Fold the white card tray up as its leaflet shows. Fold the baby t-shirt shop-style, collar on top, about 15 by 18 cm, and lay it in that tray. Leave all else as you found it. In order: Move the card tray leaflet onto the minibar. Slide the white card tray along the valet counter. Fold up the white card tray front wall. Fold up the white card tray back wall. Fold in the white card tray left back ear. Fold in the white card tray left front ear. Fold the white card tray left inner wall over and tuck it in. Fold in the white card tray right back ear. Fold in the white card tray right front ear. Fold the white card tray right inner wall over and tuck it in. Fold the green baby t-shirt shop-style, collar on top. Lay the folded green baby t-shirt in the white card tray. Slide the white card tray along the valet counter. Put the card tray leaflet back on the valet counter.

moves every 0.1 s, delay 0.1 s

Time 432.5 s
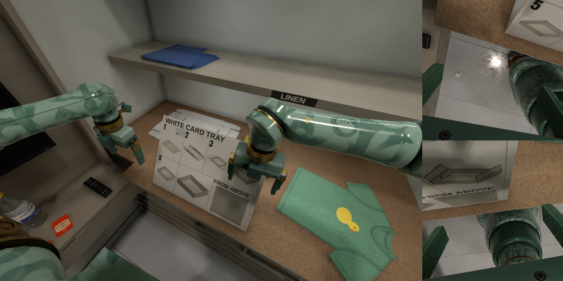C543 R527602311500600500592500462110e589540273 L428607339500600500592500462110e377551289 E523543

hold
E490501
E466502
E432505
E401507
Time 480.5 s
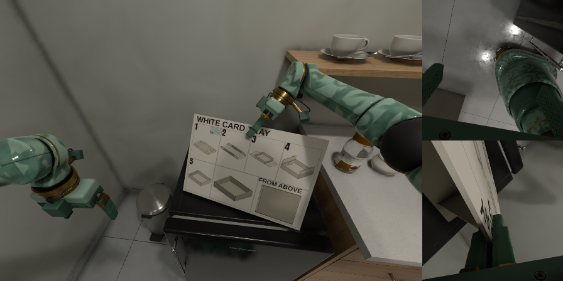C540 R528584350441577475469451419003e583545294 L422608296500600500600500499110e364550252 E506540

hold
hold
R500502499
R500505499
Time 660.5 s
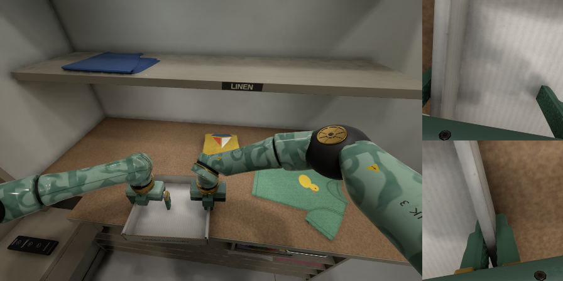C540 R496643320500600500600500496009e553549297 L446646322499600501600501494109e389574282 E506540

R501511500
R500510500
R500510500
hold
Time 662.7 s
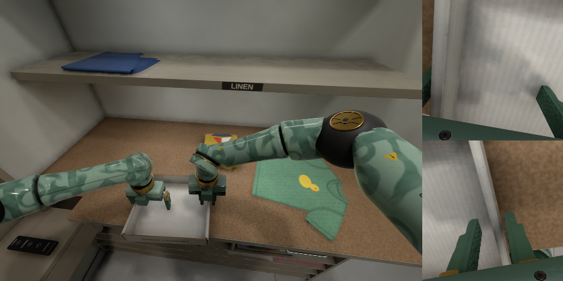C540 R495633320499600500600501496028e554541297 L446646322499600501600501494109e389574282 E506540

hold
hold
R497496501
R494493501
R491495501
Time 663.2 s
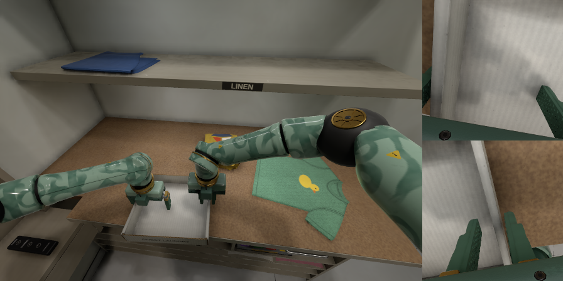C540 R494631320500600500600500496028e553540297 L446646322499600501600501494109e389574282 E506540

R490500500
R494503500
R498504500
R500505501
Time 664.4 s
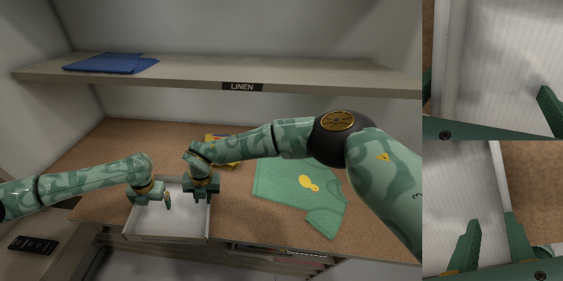C540 R491632320500600500600500496028e550542297 L446646322499600501600501494109e389574282 E506540

R501501500 L499498499
R503494500 L499489499
R506486500 L499479499500500501495
R511480499 L500472499
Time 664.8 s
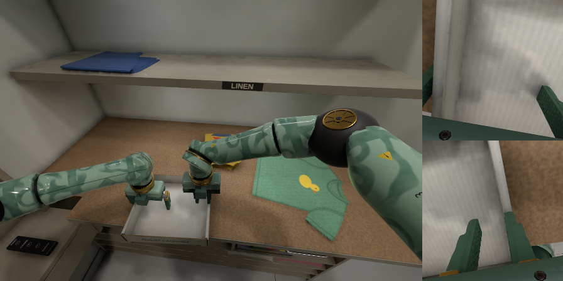C540 R492630320500600500600500496028e552539296 L446643321497600500600503494110e388571282 E506540

R515480498 L500469499500499499496
R518481499 L501469499
R520482499500500500503 L501470499500499499491
R523485499 L501474499
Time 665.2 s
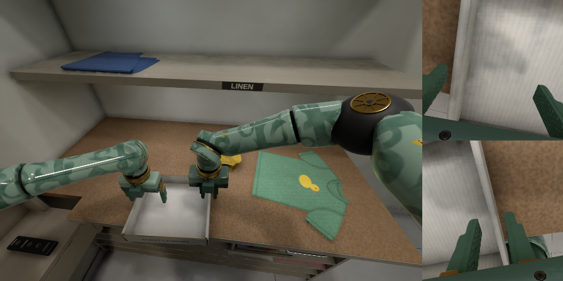C540 R499622320499600500600501496028e561532296 L446630321499600500600501496092e386565283 E506540

R525487498500500499503 L502479500499500499490
R528489499 L503484500
R530491499 L503487499500500500489
R531491498499500500500 L503488499
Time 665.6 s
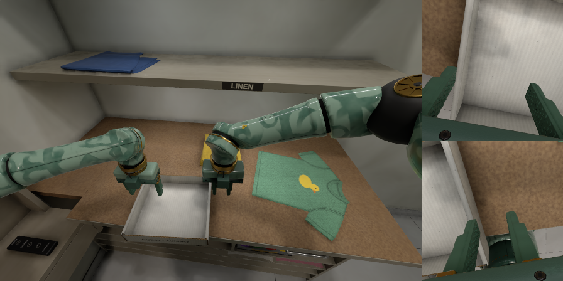C540 R510616319500600500600500496032e571527294 L447621321500600500600500496071e385561284 E506540

R531491498 L503488499500500500492
R528491498 L503489499
R523493498500500500503 L503491500500500500497
R516495499 L502493500
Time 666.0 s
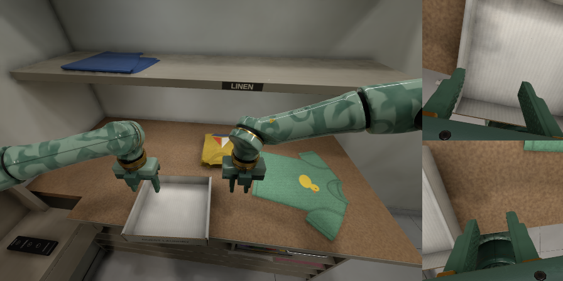C540 R522613319500600500600500496033e582523291 L448617321500600500600500496060e386559285 E506540

R510497499 L501496499
R505498499 L500498500
hold
R500500500
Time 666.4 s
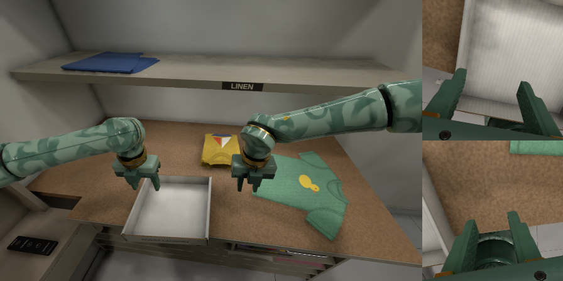C540 R526612319500600500600500496035e584522290 L448615321500600500600500496060e386558285 E506540

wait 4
R500499499
hold
hold
R500500499
hold
B500497500
B502489500
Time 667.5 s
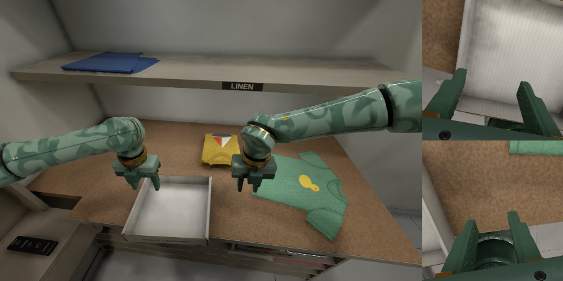C540 R526612318500600500600500496035e585522290 L448615321500600500600500496060e386558285 E506540

B503478499
B505466499
B506455499
L502499499 B508447499
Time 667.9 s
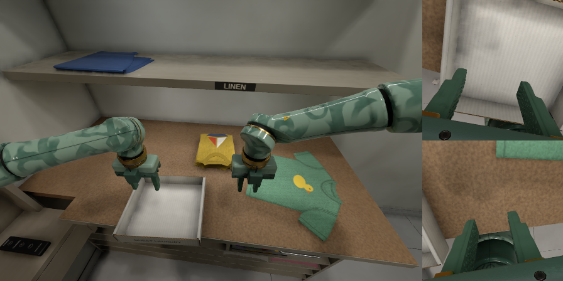C540 R526612318500600500600500496035e588522290 L449615321500600500600500496060e389558285 E506540

B509441498
B509437498
B509435498
B509436498
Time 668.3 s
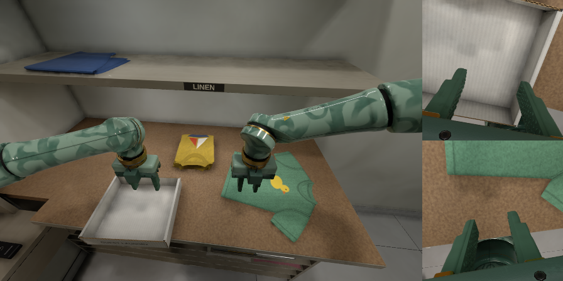C540 R526612318500600500600500496035e588522290 L448615321500600500600500496060e389558285 E506540

B509438498
B509443498
B508451499
B506459499
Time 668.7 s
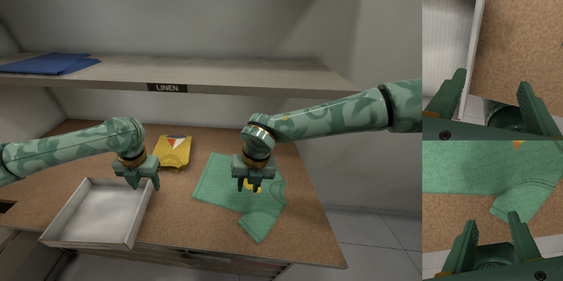C540 R526612318500600500600500496035e586522290 L448615321500600500600500496060e388558285 E506540

B504470499
B502481499
hold
hold
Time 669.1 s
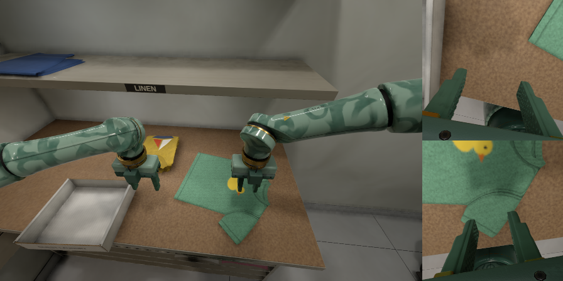C540 R526612318500600500600500496035e584522290 L448615321500600500600500496060e385558285 E506540

B500500500
R500503500 L500503500
R502511500e503514503 L502510500e499504503
R501519500e506525505 L501519500e498510506
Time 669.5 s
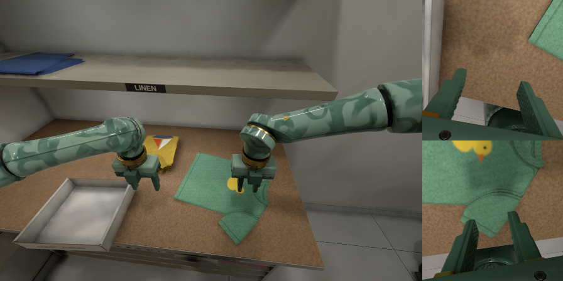C540 R526612319500600500600500496035e585525290 L448616321500600500600500496060e386559286 E506540

R499525500499500500500e506530507 L499525500499500500500e497517506
R499526500e505530507 L499526500e498519505
R500524499e504527507 L500523499e498518505
R501519499e505523506 L500519499e497517505
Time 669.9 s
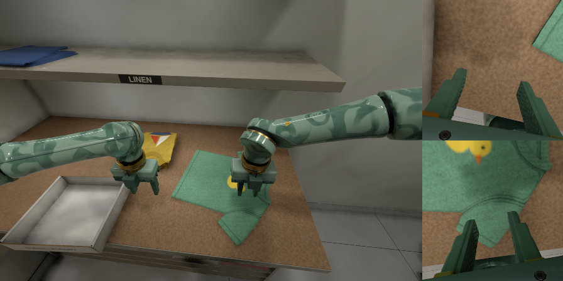C540 R526614315500600499600500496035e587528289 L448617317500600499600500496060e385557284 E506540

R500512499e506519505 L500513499501500500500e497514505
R499504499501500500500e504509502 L500504499e498505503
R500499499e502502500
hold
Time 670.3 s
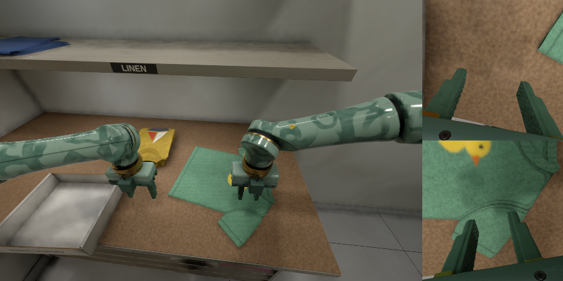C541 R526611311500600500600500496035e588525287 L448614314500600500600500496060e383553282 E506540

hold
hold
R502501503500501500500 L504500499
R504501506500502500500 L509500498500501500497
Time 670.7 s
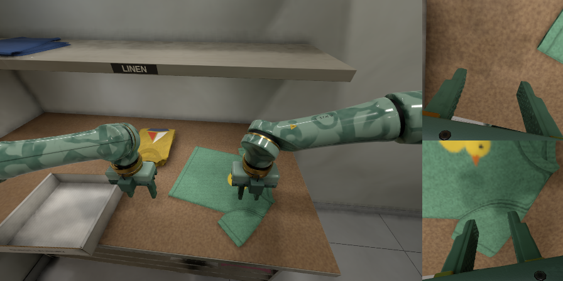C540 R526611312500600500600500496035e588526288 L448615314500600500600500496060e384553283 E506540

R509501513500503500500 L517500496
R513502520500504500500 L525500495500502500500
R515503525500506500500 L532499494500503500500
R517503528500507500503 L536499493500503500497
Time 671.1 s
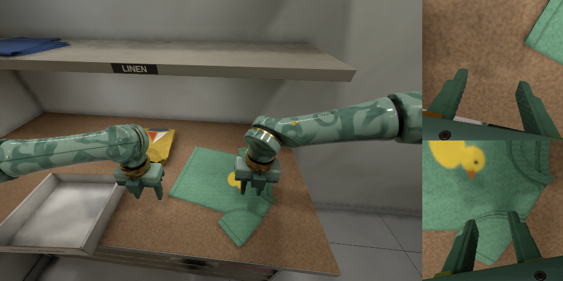C540 R530612319500600500600500491035e589527288 L456615313500600500600500493057e390554289 E506540

R518503529500507500500 L537499493500503500500
R518504529500507500500 L537499493500504500500
R518504529501507499500 L537499493500504500500
R517503528501507499500 L537499493500503500496
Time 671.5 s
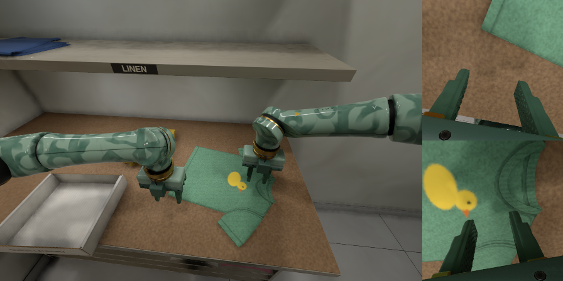C540 R537614331500600499598500480038e589531288 L472615310499600500599500488054e404554297 E506540

R516503526501506500500 L537500493500503500500
R514502523501505501500 L537500494500503500500e534505512
R512502518 L537500495500503500500
R510503515500502500503 L537501496500503500500
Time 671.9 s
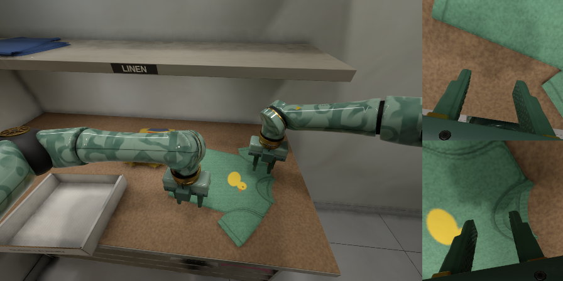C540 R544615342499600500596501472038e587534290 L488615307499600499599501484050e419555303 E506540

R508503513501501500500 L537501497501503500500
R507502511501500501500 L537501498501503500497
R507502510 L537501498501503501500
R507502510501500501500 L537502497500503501500
